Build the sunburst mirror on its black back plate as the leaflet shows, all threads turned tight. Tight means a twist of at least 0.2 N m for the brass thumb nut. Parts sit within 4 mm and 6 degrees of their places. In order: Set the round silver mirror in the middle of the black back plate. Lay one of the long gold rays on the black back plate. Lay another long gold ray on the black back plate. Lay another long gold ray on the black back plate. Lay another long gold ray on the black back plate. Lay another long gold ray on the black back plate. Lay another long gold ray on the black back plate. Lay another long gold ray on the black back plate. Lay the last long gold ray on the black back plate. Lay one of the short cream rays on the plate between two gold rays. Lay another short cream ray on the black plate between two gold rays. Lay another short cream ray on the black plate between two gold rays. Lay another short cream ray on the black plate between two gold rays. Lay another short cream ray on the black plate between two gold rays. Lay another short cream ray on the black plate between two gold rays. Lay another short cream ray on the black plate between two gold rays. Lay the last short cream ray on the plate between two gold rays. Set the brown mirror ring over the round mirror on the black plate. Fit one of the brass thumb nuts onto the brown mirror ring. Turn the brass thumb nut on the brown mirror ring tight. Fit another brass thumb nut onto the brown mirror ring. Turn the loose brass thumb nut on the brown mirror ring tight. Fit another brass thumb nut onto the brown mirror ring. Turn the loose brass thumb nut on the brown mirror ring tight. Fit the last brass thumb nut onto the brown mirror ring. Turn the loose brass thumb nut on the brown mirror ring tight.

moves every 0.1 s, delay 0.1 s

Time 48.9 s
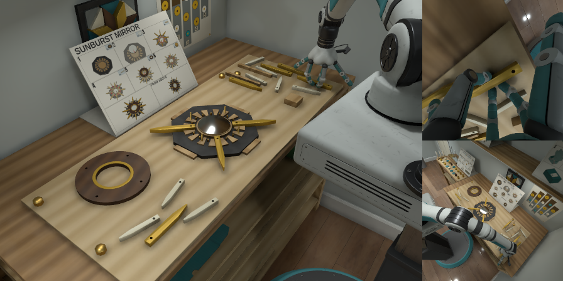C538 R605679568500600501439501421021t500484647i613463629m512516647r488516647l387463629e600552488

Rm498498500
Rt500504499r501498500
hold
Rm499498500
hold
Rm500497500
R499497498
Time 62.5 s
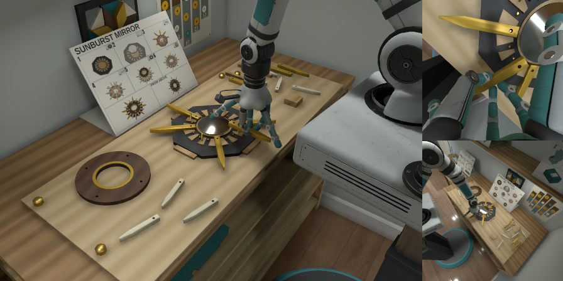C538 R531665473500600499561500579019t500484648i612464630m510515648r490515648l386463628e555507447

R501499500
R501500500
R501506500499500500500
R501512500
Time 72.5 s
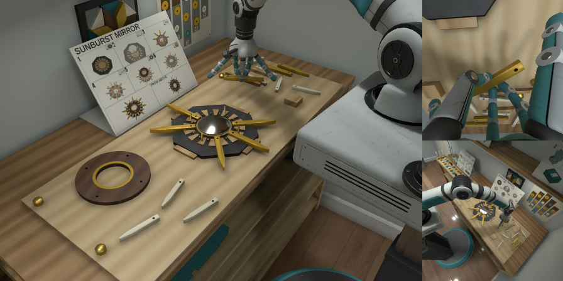C538 R529665551500600500502500600020t500485648i613464629m510516648r489516648l387463629e562539477

R492497459499467500500
R493498459499468499500
R493500459500468500500
R493501461500469500500
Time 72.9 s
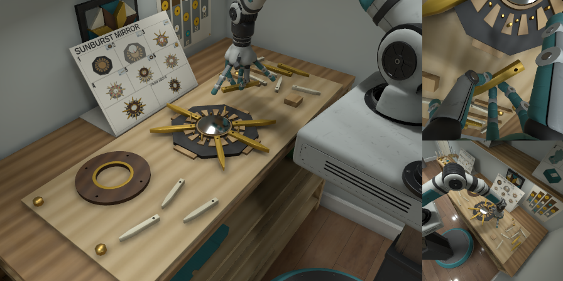C538 R526663533500600500453500589020t500485648i613464629m510516648r489516648l387463629e559528470

R495503468500474500500
R496505476499480500500
R499503487499489500500
R500501495
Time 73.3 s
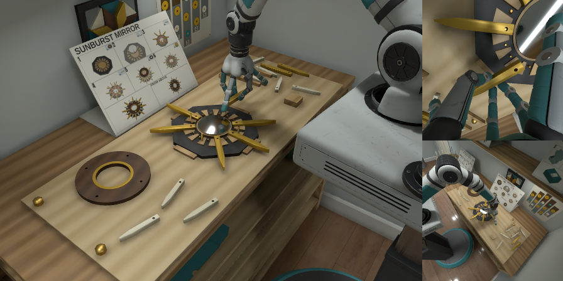C538 R523665519500600500422500563020t500485648i613464629m510516648r489516648l387463629e556522465

hold
R501499500
hold
hold
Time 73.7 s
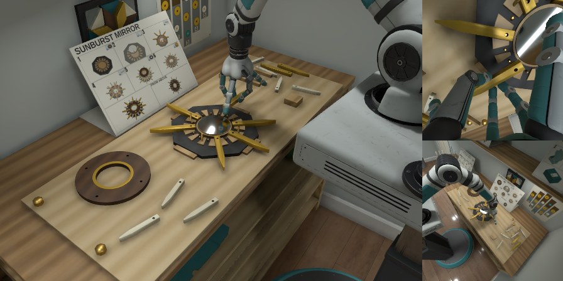C538 R523666518500600500421500561020t500485648i613464629m510516648r489516648l387463629e556522464

hold
R501499500
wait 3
R502507500501499501500
R502514500502499501500
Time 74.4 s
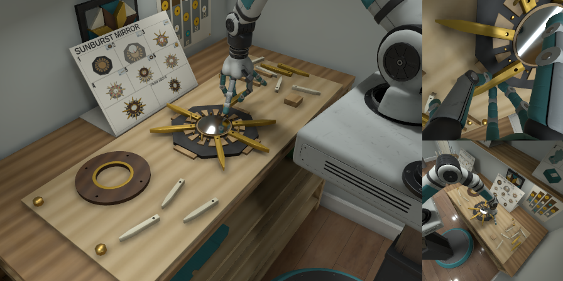C538 R523666518500600500421500561020t500485648i613464629m510516648r489516648l387463629e556522465

R502515499
R501512499501500500500
R501509499
R500506500
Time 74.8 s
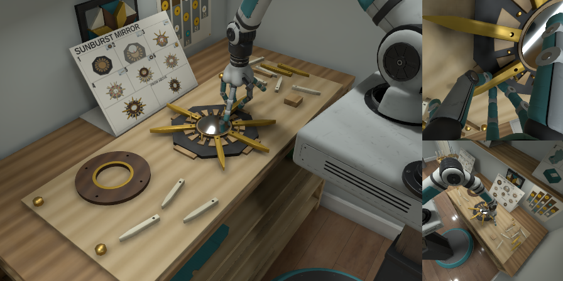C538 R523672518499600502420498560020t500485648i613464629m510516648r489516648l387463629e555526467

R500505500
R501505499
R501504499
R501502499
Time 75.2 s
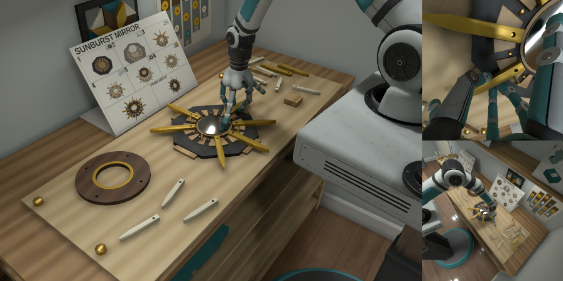C538 R523675518499600502420498560020t500485648i613464629m510516648r489516648l387463629e554528468

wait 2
Rt500502499
Rt500501500m500499500r500499500
Rt500499500m501500500r500501500
Rm501501500
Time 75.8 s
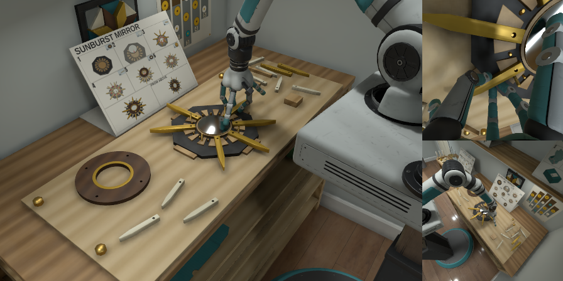C538 R523675518499600502420498560021t500484648i613464629m511516649r489516648l387463629e554529468

Rt500499500r499501500
R501498500t500499500m501501500r499501500
R500491500t500497500m502503500r498503500
R500483500t500494499m503503499r497504499
R501475500t500495499m502501499r498501499
R501471502499500500500t500498499m500499499r500499499
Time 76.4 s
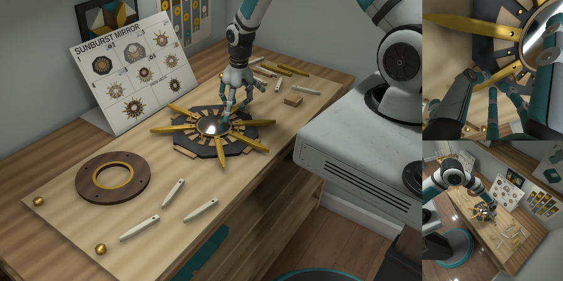C538 R523672518499600502420498560028t500480648i613464629m513519648r487519648l387463629e555526466

R499477509498500500500
R498486514m499499499
R499494511499501499500
hold
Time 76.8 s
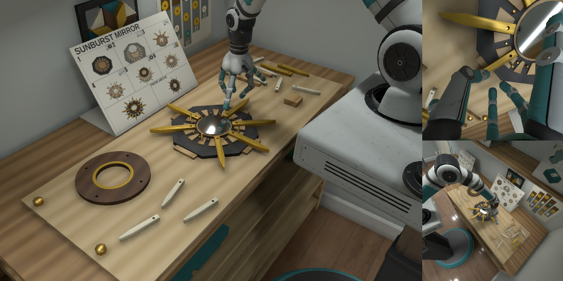C538 R522662522499600500420499560029t500478647i613464629m513518647r487518647l387463629e557522465

R501499499500500500500
hold
hold
B501494500
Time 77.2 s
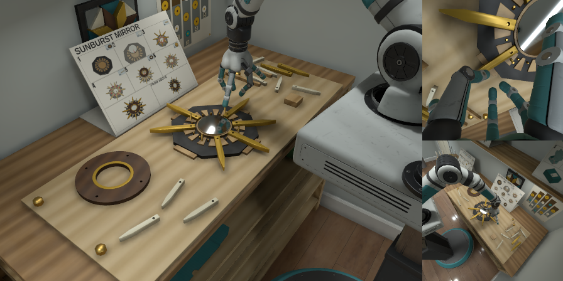C538 R522662523500600500421500561028t500478647i613464629m512518647r487518647l387463629e557522465

B502482500
B503469500
B504459500
B506450500
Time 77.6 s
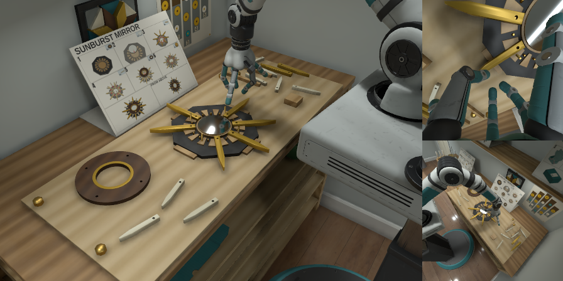C538 R526662528500600500420500561028t500478647i613464629m512518647r487518647l387463629e562522471

B507443500
B507439500
R501499500 B506437499
B506438499
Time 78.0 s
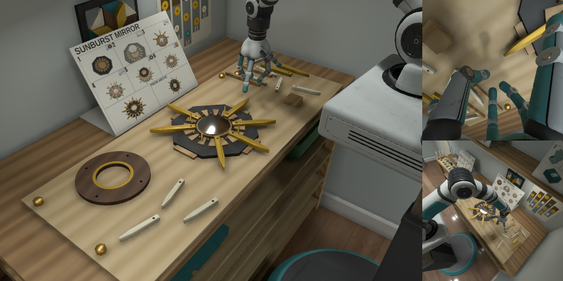C538 R542662548500600500421500561028t500478647i613464629m512518647r487518647l387463629e576522490

B506442500
B506448500
B505456500
B504466500
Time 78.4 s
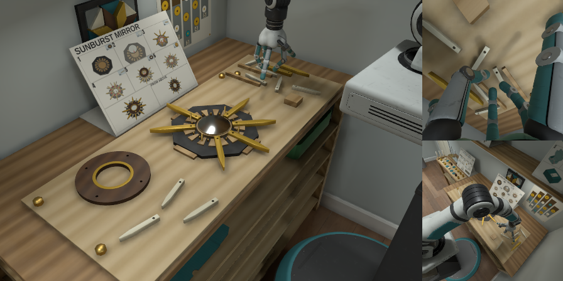C538 R558662569500600500421500561028t500478647i613464629m512518647r487518647l387463629e592522511

B503477500
B501489500
hold
hold
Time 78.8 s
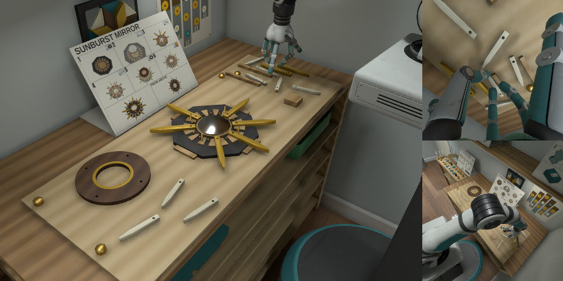C538 R565662578500600500421500561028t500478647i613464629m512518647r487518647l387463629e599522519

hold
hold
R502497504500491500500
R503494508500482500500
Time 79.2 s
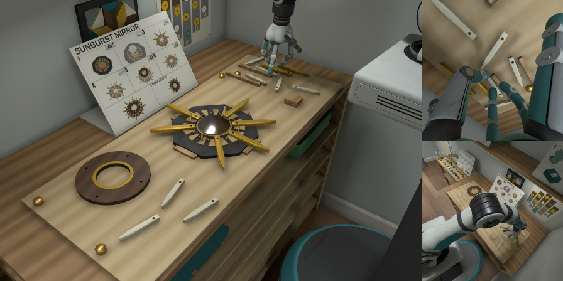C538 R564662577500600500421500561028t500478647i613464629m512518647r487518647l387463629e599522519

R505494513500475500500
R507496516500469500500
R507498518500467500500
R506500518500467500500
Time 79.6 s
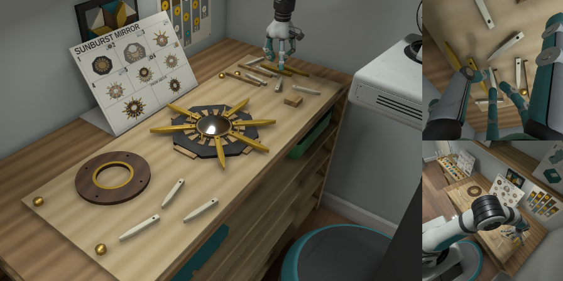C538 R566660582500600500404500528028t500478647i613464629m512518647r487518647l387463629e600523521

R506502518500467500500
R506505517500466500500
R505509515501466501500
R505513511501467501500
